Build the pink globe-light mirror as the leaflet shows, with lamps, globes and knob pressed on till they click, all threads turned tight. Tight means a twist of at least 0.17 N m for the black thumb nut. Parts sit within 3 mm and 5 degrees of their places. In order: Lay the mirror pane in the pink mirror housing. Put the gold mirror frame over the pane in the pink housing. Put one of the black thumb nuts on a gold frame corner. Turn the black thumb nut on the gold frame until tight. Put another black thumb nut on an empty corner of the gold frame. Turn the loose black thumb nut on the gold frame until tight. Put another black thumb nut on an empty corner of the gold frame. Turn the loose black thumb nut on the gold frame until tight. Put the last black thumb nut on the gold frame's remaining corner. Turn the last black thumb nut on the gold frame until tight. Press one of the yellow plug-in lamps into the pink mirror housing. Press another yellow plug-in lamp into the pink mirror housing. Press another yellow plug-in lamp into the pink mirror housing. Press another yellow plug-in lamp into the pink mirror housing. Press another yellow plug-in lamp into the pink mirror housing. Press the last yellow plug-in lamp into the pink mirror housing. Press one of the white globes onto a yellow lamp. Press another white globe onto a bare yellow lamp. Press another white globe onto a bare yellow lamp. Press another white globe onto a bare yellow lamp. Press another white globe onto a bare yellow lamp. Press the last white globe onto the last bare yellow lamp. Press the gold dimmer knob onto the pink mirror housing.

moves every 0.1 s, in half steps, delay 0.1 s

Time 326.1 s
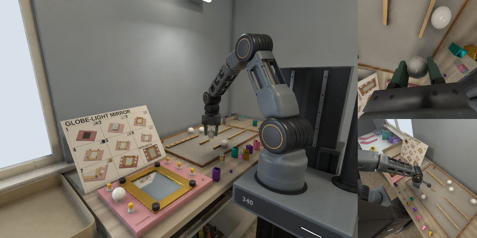C515 R539585489500600501596500473043e567484427

R414482431498492500490
R409498428498492500490
R409502426498494500490
R409502426500494500500
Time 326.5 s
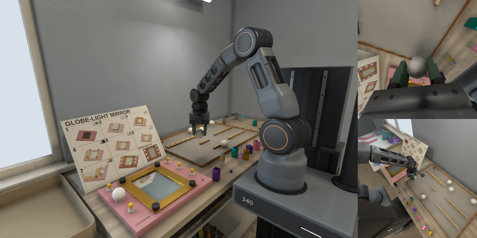C515 R523583476500600500598500478042e563483421

R409502426500492500500
R407502426498492502500
R407502426498494502500
R409500426500494500500
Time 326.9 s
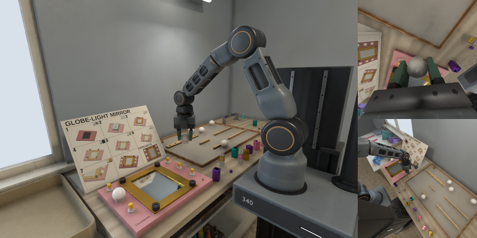C515 R504583461500600500599500483042e556483416

R409500426500492500500
R409502428498492502500
R409502428498494502500
R409502426498494500500
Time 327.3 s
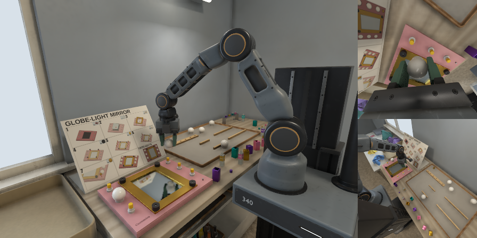C515 R485583446500600500599500488042e548485413

R407502426500492500500
R407502428500492500500
R409502428500494502500
R411502427498494502500
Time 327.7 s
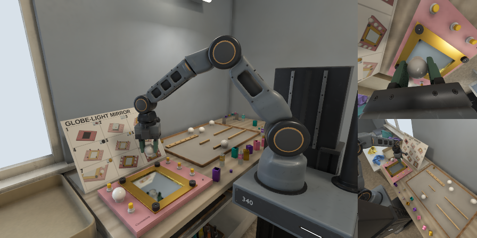C515 R466583431501600501600499493042e537491408

R413506427498494500500
R416516431500494500500
R420526437
R427534442500498502500
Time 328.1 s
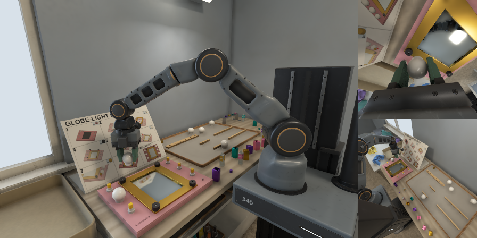C515 R446586415501600501600499497042e523503402

R433540448498498502500
R446538457
R461528469
R481516484
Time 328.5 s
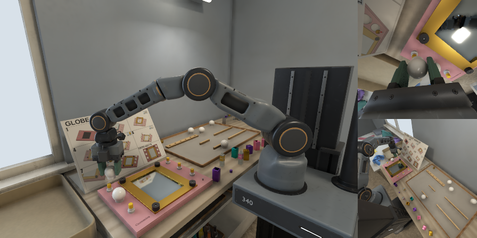C515 R434593406500600500600500498042e514515399

hold
hold
hold
hold
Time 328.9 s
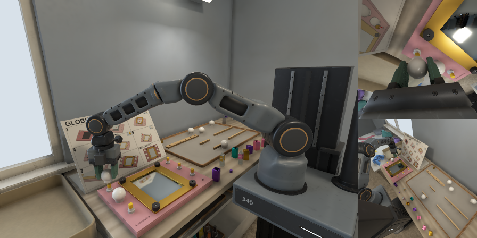C515 R434594405500600500600500498042e513516398

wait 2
R498520502
R498540504
R500544504
R500532502
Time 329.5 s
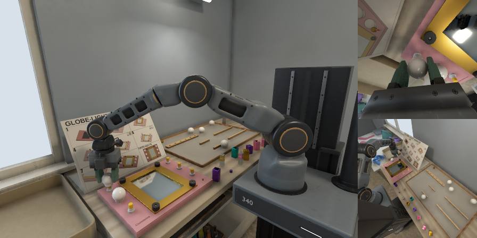C515 R433599406500600500600500498042e512518399

R500524500
R498520500
R500518500
R500520500
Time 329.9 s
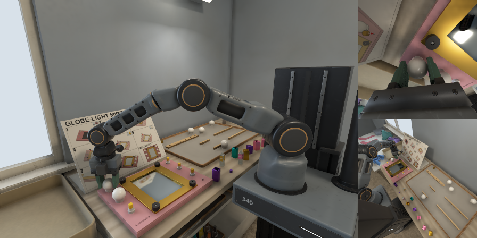C515 R433604406500600500600500498042e511521399

R500524500
R500530500
hold
hold
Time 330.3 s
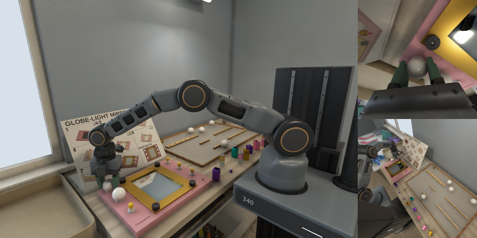C515 R434604406499600500600501498042e511521399

R500520500
R500512500
R500504500
R500496500
R500494500
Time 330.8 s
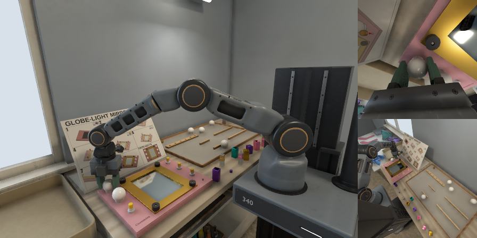C515 R434604406499600500600501498042e511520399

hold
hold
R500494502500500498516
hold
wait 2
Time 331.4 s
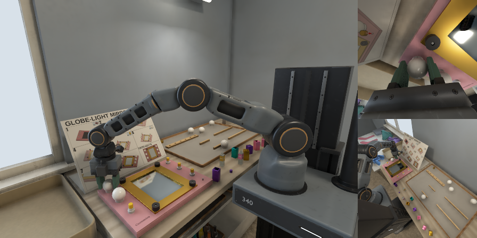C515 R433603406499600500600501498049e511520399

R502500500
hold
hold
hold
R500476500500500500504
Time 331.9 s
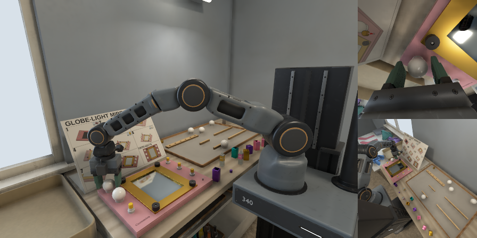C515 R434603406500600500600500498058e511520399

R502448500
R511418507500498502500
R524410518500496500500
R547424538500490500500
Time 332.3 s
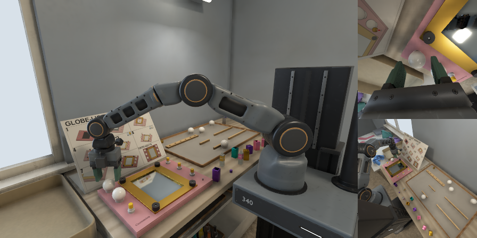C515 R435591407499600500600501499062e516512399

R569454552500486500500
R584478563500484500500
R588492567500484500500
R590500568502482498500
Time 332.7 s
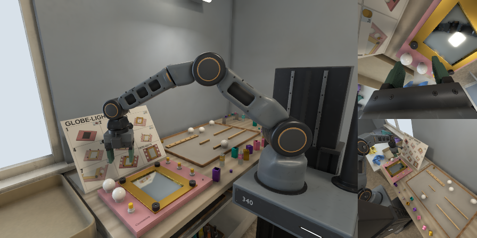C515 R447583416499600500600501507062e525501403

R588500569502482498500
R588500569500482500500
R588500569500484500500
R590500568500484500500
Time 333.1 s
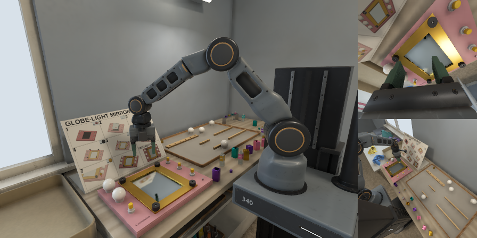C515 R466583430500600500598500520062e536491407

R588500567500482498500
R588500569502482498500
R588500569502484500500
R588500569500484500500
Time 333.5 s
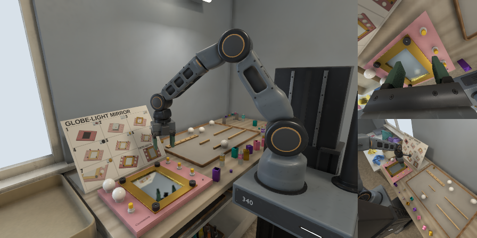C515 R485583444500600500595500532062e547486411

R588500569500482500500
R588500569502482498500
R588500569502484498500
R588500569500484500500
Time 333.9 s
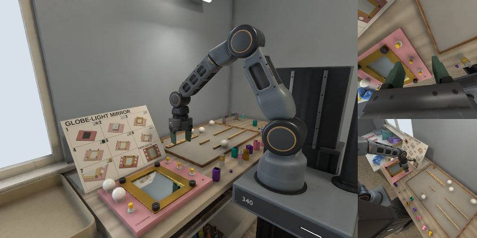C515 R504583458500600500590500544062e556482414

R588500569500482500500
R588500569502482500500
R588500569502482500500
R588500571500484498500
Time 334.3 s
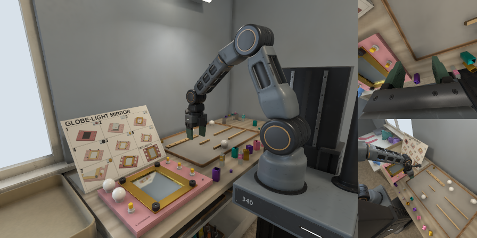C515 R522583472499600500584501555062e563481418

R588500571500484498500
R586506569502484500500
R586512567502486500500
R582522563502488498500
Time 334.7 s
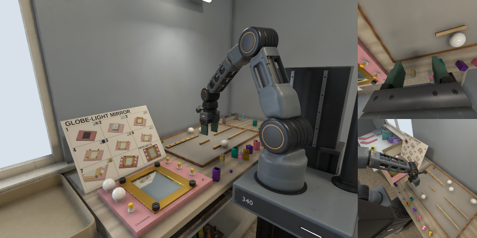C515 R543583487499600500576501565062e570483425

R575532560500492498500
R567542554
R560548549502498500500
R548544540
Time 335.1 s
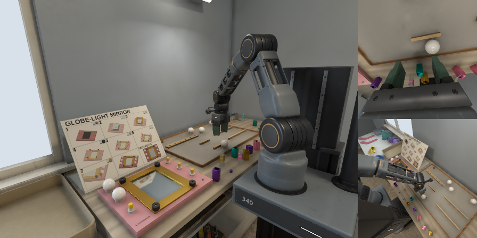C515 R559590498500600499572501569062e573488436

R533532529
R515518515
R506506503
R500500500
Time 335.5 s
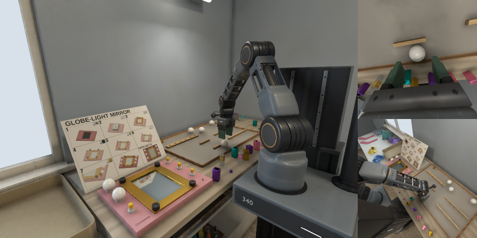C515 R565596503500600500572500569062e575491440

hold
hold
hold
hold
R498516500
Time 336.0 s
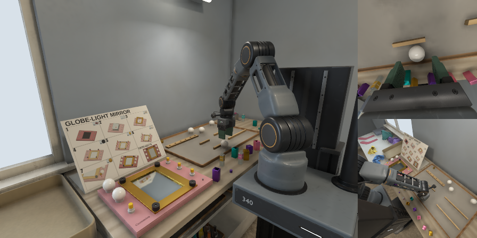C515 R565596503500600500572500569062e575491440

R498532500
R498536500
R498532500
R500528500
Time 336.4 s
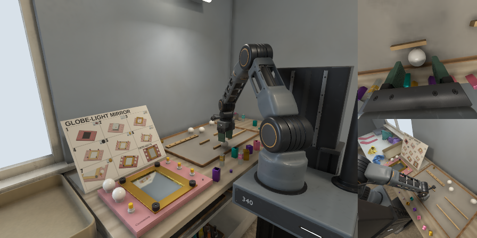C515 R564601503500600500572500569062e574493442

R500526500
R500524500
R500522500
R500514500
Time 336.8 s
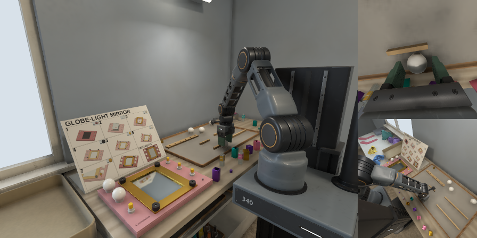C515 R564607503500600500572500569062e573496446

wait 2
R500500500
R500500500500500500460
R500500500500500500460
R500500500500500500460
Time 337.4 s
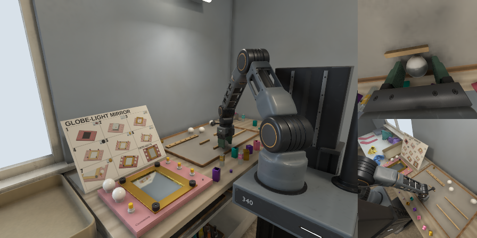C515 R564609503500600500572500569062e573496446

hold
R500500500500500500460
R500500500500500500460
R500500500500500500490
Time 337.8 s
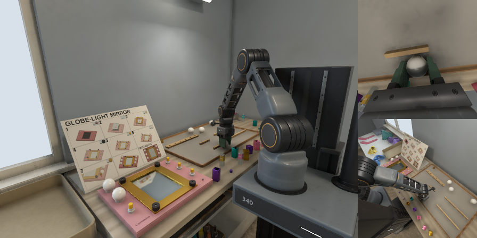C515 R564609503500600500572500569042e573497446

R500500500500500500490
R500496500500500500490
R500474500
R500446500
R498416496
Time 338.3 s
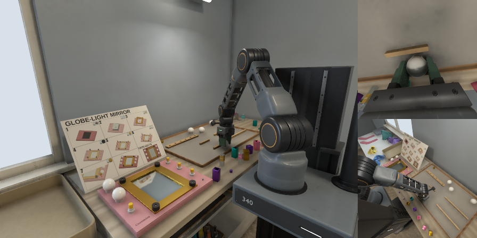C515 R564607503500600500572500569042e573496445

R493402491
R475406470
R457426448
R439456427
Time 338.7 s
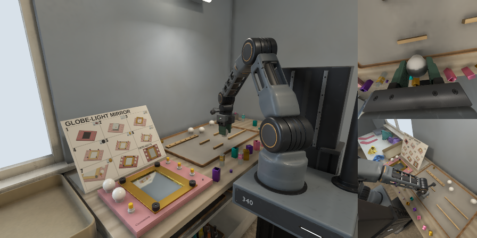C515 R562588501500600501572500569041e574487434

R432482416498500500500
R428496412
R428500410
R428502410
